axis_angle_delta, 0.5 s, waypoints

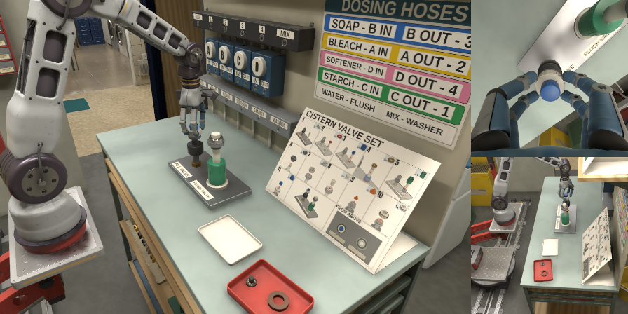R 775 96 167, 0 -1 -100, -71 -71 1, 39, tips 19 -27 146, 18 28 146, -18 26 146, -18 -26 146. Camera 350 -830 621, 47 73 -49, 84 -54 0

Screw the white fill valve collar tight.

position: 0.0 0.0 0.0; rotation: 0.00 0.01 1.00 65.3; gripper: 4.6; thumb: -0.1 -0.4 0.0; index: 0.0 0.3 0.0; middle: 0.0 0.5 0.0; ring: 0.0 -0.5 0.0
